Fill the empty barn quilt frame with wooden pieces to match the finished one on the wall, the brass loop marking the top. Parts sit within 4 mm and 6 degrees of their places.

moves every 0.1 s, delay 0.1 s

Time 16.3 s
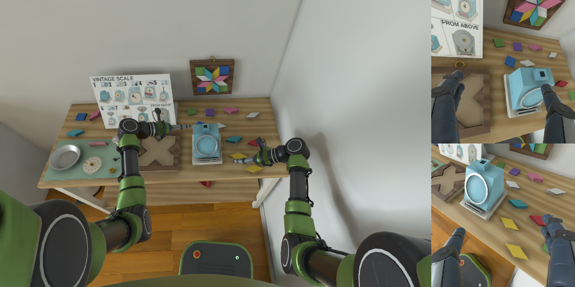C559 R536704363459571557579497562126t500425646i512574647m488574647e556657257 L449696393525575561597478488126t500575645i512426647m488426647e438655276

R500499499 L500499499
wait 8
R500499498 L501499499t500499500i500501500m500501500
R496498493501499500500 L507495498498500500500t500491500i500509500m500509500
R490497487502498500500 L514491498496499501500t500488500i500512500m500512500
R483494477503496500500 L524484497494498502500t500489500i500511500m500511500
R478492469503495500500 L532479495492497502500t500489500i500511500m500511500
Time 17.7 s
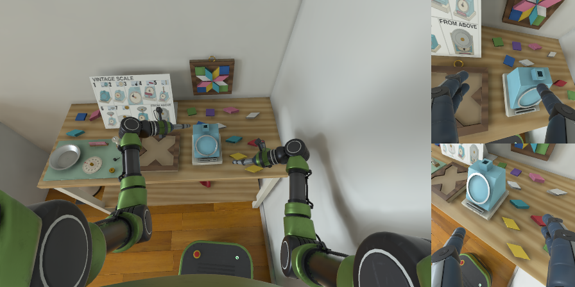C559 R534703361458571557578496563126t500425646i512574647m488574647e556658255 L451695392524577559597478488112t500566646i512436647m488436647e438655276

R472488459504494499500 L542472491490496502500t500497500i500500499m500500499
R469485452505493499500 L548466488489495502500t500491501i500507501m500507501
R467481446505492500500 L553461484488493502500t500498500i500503500m500503500
R468478443505492500500 L554458482489492501500t500497500i500505500m500505500
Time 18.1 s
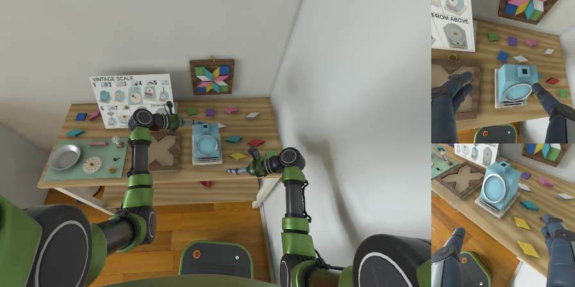C559 R525700348455569557574492567126t500425646i512574647m488574647e554658244 L463687390520583552598480495097t500557646i512442647m488442647e441655276

R470474442505492500500 L553458479490491500500t500498499i500503499m500503499
R472472441506492500500 L549460478492491498500t500487500i500509500m500509500
R475471443506492500500 L543464479494492498500t500499500i500501500m500501500
R478471445506492501500 L536469481495493497500
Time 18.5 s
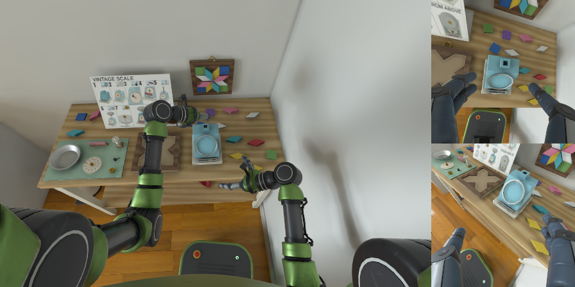C559 R516692331451566557568488572126t500425646i512574647m488574647e553657228 L479674384515588544598480507083t500550646i512449647m488449647e445655276

R482472451505492501500 L528476484496494497500
R486475458504493501500 L520482488
R490480468 L512489492
R492485476502496500500 L506494496499499499500
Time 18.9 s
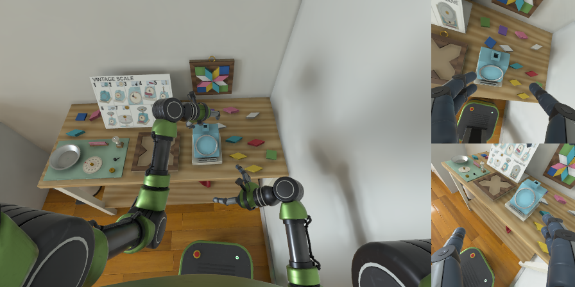C559 R510684316446562557562484577126t500425646i512574647m488574647e555654214 L488667379514590542597478514090t500554646i512447647m488447647e448655276

R495490485
hold
R499498496
hold
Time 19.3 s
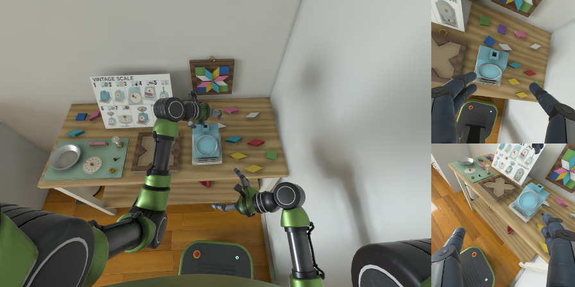C559 R508681312445562556560483578126t500425646i512574647m488574647e556652209 L489666379515590541596478514090t500554646i512447647m488447647e448655276

hold
hold
hold
R500499498 L499499498
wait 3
B500500499
B501500491
B503501477
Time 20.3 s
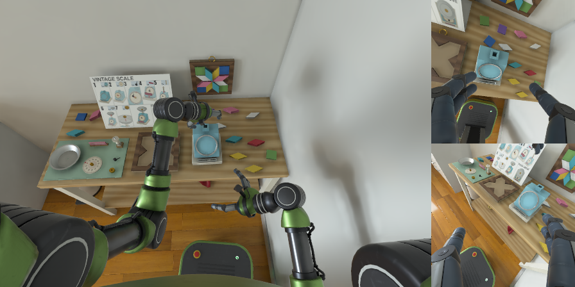C559 R508680311445562556560483578126t500425646i512574647m488574647e556652208 L489666379515590541596478514090t500554646i512447647m488447647e448655276

R500500499 B505502460
B507502446
B508502435
B509502430
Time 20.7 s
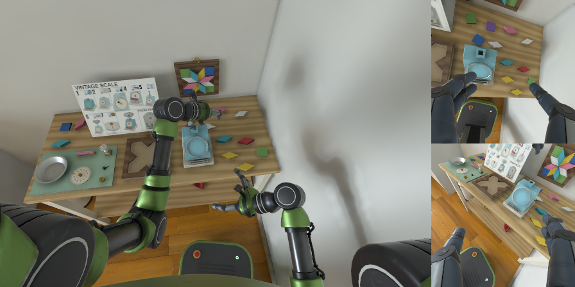C559 R509680312445562556560483578126t500425646i512574647m488574647e556652209 L489666379515590541596478514090t500554646i512447647m488447647e448655277

B509503428
R500499498 B508502432
B507502440
B506502453
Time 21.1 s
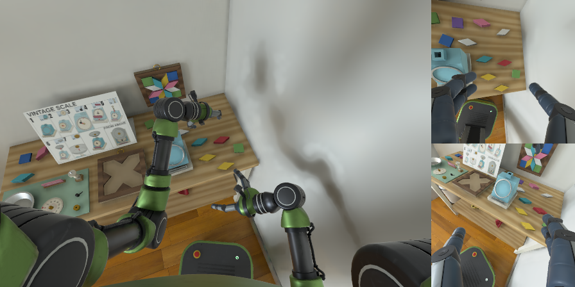C559 R508681311445562556560483578126t500425646i512574647m488574647e556652208 L489666379515590541596478514090t500554646i512447647m488447647e448655276

B504502468
B502500485
hold
hold
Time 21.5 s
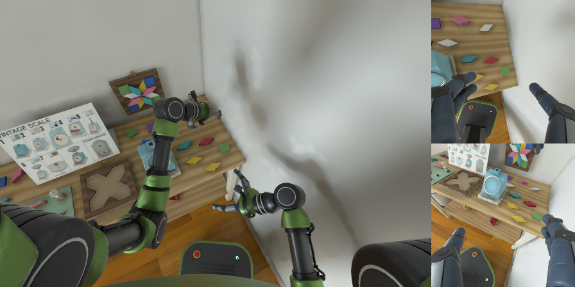C559 R508680311445562556560483578126t500425646i512574647m488574647e556652208 L489666378515590541596478514090t500554646i512447647m488447647e448655276

L500499498
hold
hold
hold
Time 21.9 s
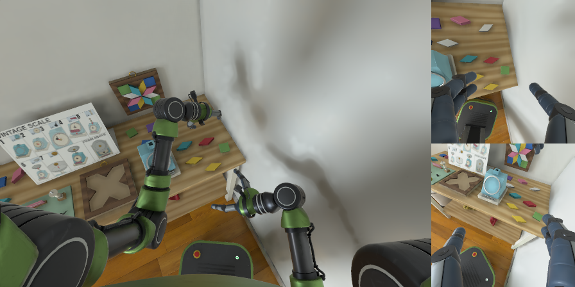C559 R508680311445562556560483578126t500425646i512574647m488574647e556652208 L489666379515590541596478514090t500554646i512447647m488447647e448655276

R500501499 L500501499
R500504499e500505500 L500504499e500505500
R500511499e500511500 L500510499e500511500
R500518499e500519500 L500518499e500519501
R500526499e500525500 L500525499e500525500
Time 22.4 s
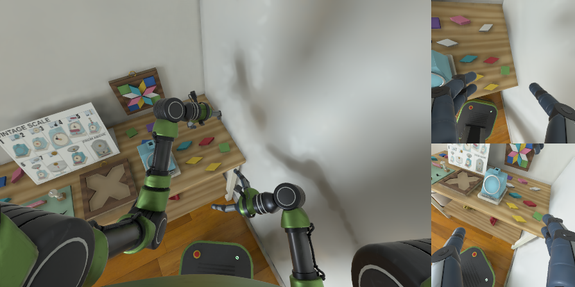C559 R508681311445562556560483578126t500425646i512574647m488574647e556652208 L489666379515590541596478514090t500554646i512447647m488447647e448655276

R500532499e500528500 L500532499e500529498
R500534499e500529500 L500534499e500530498
R500532499e500529500 L500532499e500530499
R499530499e500529500 L500529499e500529500
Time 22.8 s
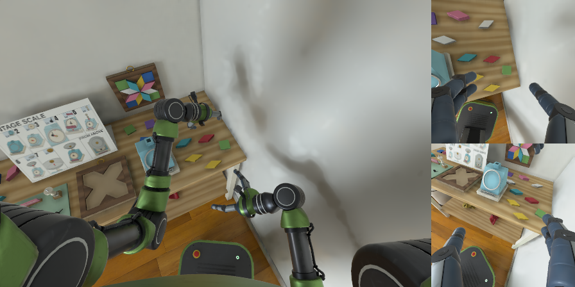C559 R508682311445562556560483578126t500425646i512574647m488574647e556652208 L489667379515590541596478514090t500554646i512447647m488447647e448656276

R499529499e500529500 L499528499e500529500
R499529499e500529500 L499528499e500529500
R500529499e500529500 L499529499e500529500
R500527499e500529500 L500528499e500529500
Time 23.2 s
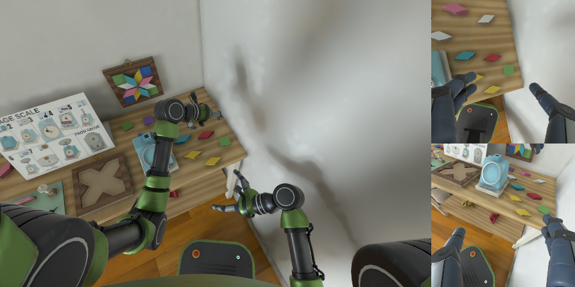C559 R508682311445562556560483578126t500425646i512574647m488574647e556652208 L489668379515590541596478514090t500554646i512447647m488447647e448656276

R500527499e500529500 L500527499e500529500
R500528499e500529500 L500528499e500529500
R500528499e500529500 L500527499e500529500
R500528499e500529500 L500528499e500529500
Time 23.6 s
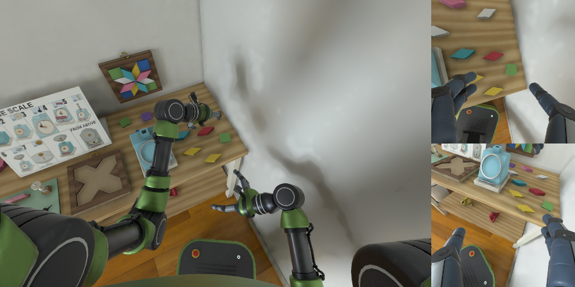C559 R508682311445562556560483578126t500425646i512574647m488574647e556652208 L489668379515590541596478514090t500554646i512447647m488447647e448656276

R500528499e500529500 L500528499e500529500
R500528499e500529500 L500528499e500529500
R500526499e500529500 L500526499e500529501
R500522499e500529501 L500522499e500528503
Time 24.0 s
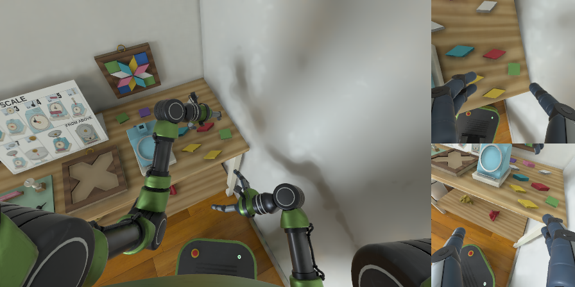C559 R508682311445562556560483578126t500425646i512574647m488574647e556652208 L489668379515590541596478514090t500554646i512447647m488447647e448656276

R500516499e500523501 L500515499e501522503
hold
hold
hold
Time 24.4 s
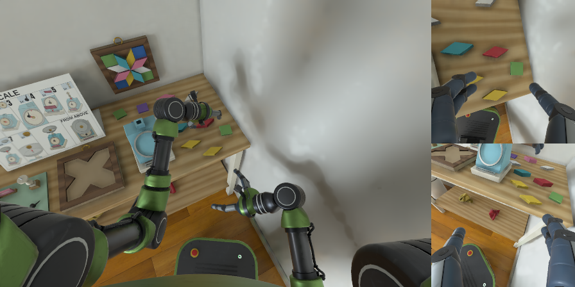C559 R508680311445562556560483578126t500425646i512574647m488574647e556652208 L489666379515590541596478514090t500554646i512447647m488447647e448655276

hold
L504505502498500501500
L509510507496500503500
L516517513494500504500
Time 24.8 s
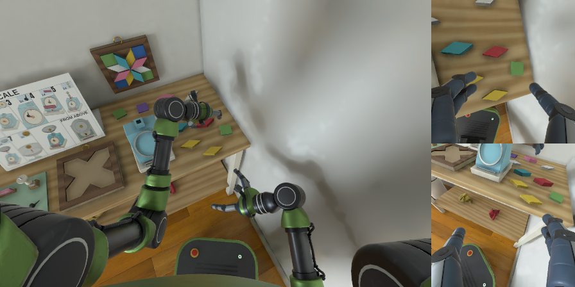C559 R508680311445562556560483578126t500425646i512574647m488574647e556652208 L489666379514590540597478514090t500554646i512447647m488447647e448655277

L522524518492501506500
L528532523490501507500
L533536527487501509500
L532535527485501511500
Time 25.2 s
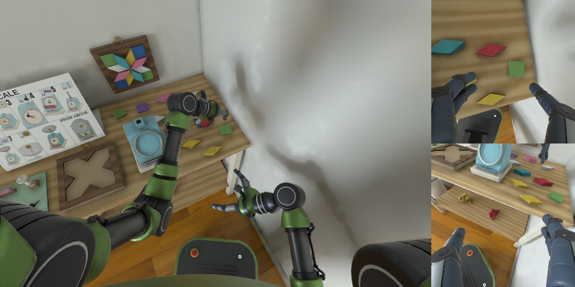C559 R508680311445562556560483578126t500425646i512574647m488574647e556652208 L496674385508595532598486515090t500554646i512447647m488447647e452653284

L528530524483501513500
L523524519482500513500
L519518515483500513500
L515514511485499512500
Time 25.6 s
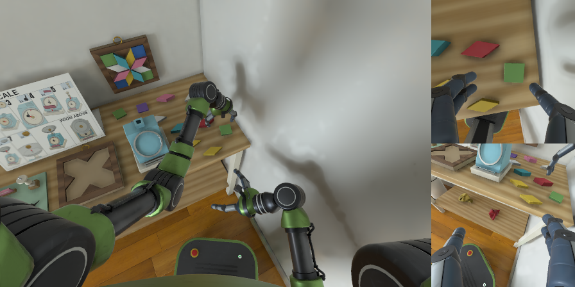C559 R508680311445562556560483578126t500425646i512574647m488574647e556652208 L505685392495599513599502516090t500554646i512447647m488447647e460644299

L511511508487500510500
L507510505490500507500
L503510502494500505500
L501507500
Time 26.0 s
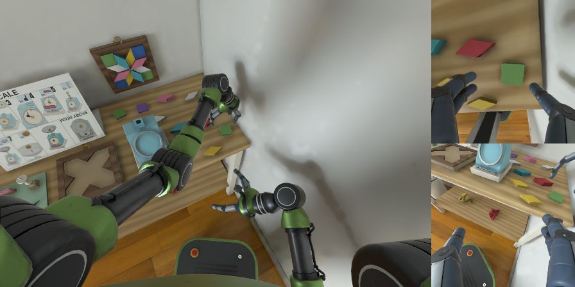C559 R508680311445562556560483578126t500425646i512574647m488574647e556652208 L508689394485599499598515515090t500554646i512447647m488447647e467634311

L500504499499500501500
L500501499
hold
hold
hold
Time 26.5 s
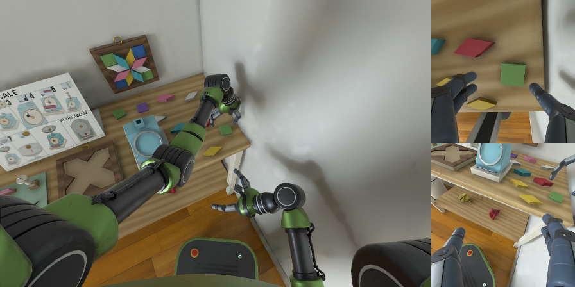C559 R508680311445562556560483578126t500425646i512574647m488574647e556652208 L508690394483599498597517515090t500554646i512447647m488447647e468632313

L500504500
L501509500
L501515501
L501519501
L500520501
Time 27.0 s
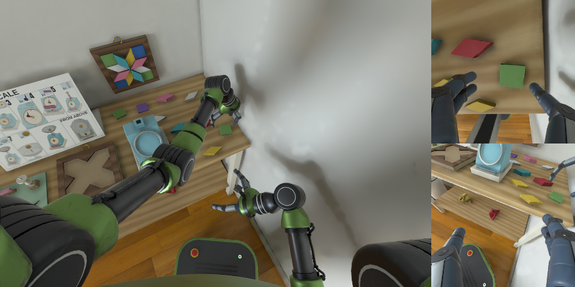C559 R508680311445562556560483578126t500425646i512574647m488574647e556652208 L509693395483599497597517515090t500554646i512447647m488447647e468632313

L498519500
L498515499
L497511499
L495506498
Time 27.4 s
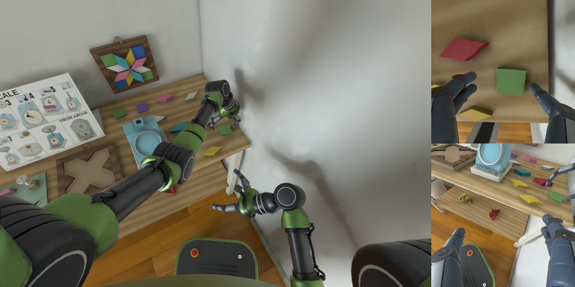C559 R508680311445562556560483578126t500425646i512574647m488574647e556652208 L508699395483599498597517515090t500554646i512447647m488447647e468631314

L492503497
L488501496
L485499496
L485499496
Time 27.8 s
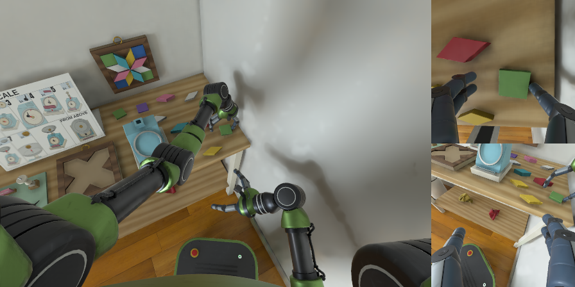C559 R508680311445562556560483578126t500425646i512574647m488574647e556652208 L507701395483599498597517515090t500554646i512447647m488447647e467632313

L487499496
L492496497
L496493498
L498486499
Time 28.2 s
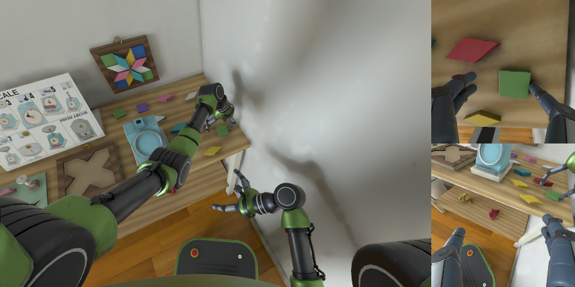C559 R508680311445562556560483578126t500425646i512574647m488574647e556652208 L503700394483599498597517515090t500554646i512447647m488447647e465634312

L499481499t500497500i500504500m500504500
L499477499t500490498i500512496m500512496
L500478499500499500500t500490498
L502487499500498497500t500489492i500513489m500513489
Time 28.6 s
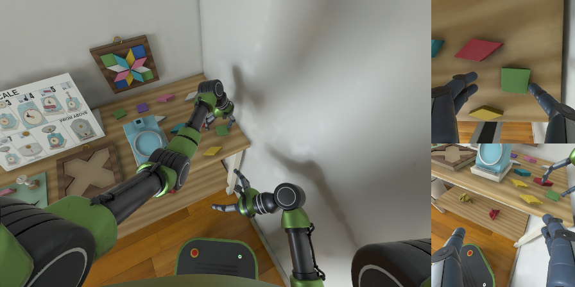C559 R508680311445562556560483578126t500425646i512574647m488574647e556652208 L502695394483599498597517515083t500551646i512452646m488452646e465635311

L504497500501497494500t500487485i500511487m500511487
L506505499501497491500t500490498i500505500m500505500
L507509499502497490500t500498497i500501497m500501497
L508510499502497490500t500497498i500501499m500501499
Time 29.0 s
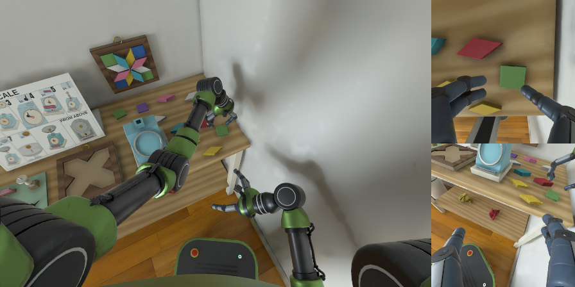C559 R508680311445562556560483578126t500425646i512574647m488574647e556652208 L503693394488599498598512517052t500536635i512467635m488467635e464636310

L507510499502497490500t500488493i500509494m500509494
L505507499502497493500t500500496i500500496m500500496
Lt500498499i500501499m500501499
L501501500501499498500t500491493i500507495m500507495
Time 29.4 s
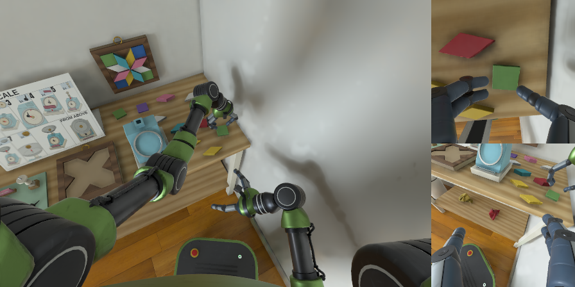C559 R508680311445562556560483578126t500425646i512574647m488574647e556652208 L506696394498600499598502520041t500529632i512471633m488471633e462637309

Lt500497498i500502499m500502499
Lt500491493i500507496m500507496
L500499499t500509501i500494501m500494501
hold
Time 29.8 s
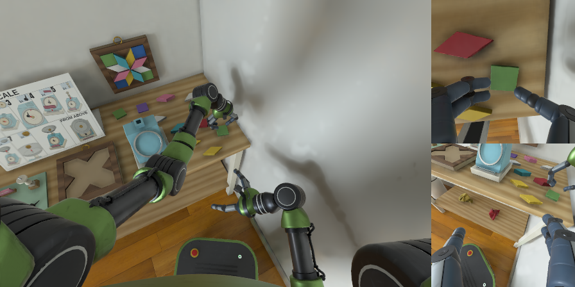C559 R508680311445562556560483578126t500425646i512574647m488574647e556652208 L506697394500600500598500521034t500525629i512474630m488474630e462638308

hold
hold
L499503499
L499508499
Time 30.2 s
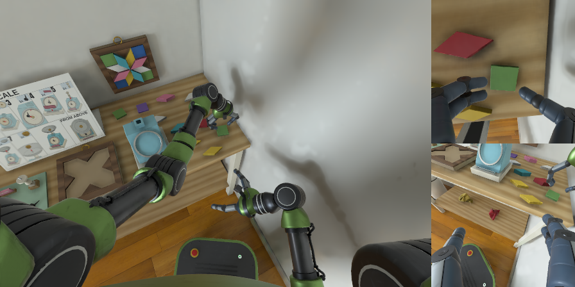C559 R508680311445562556560483578126t500425646i512574647m488574647e556652208 L506697394500600500598500521047t500533630i512469631m488469631e462638308

L499514499
L500518499500499500500
L500519498
L500518498
